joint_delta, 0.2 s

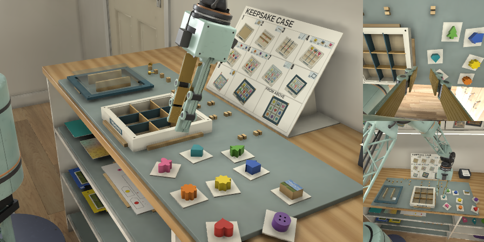R joints 86 39 101 -12 55 -31, 15 -699 103, -19 23 -95, -73 -68 -2, 41. Torso joints 48. Base. Camera -879 -1059 546, 84 33 -43, 37 -93 0

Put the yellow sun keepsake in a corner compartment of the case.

R515550405465590518500 B500500500
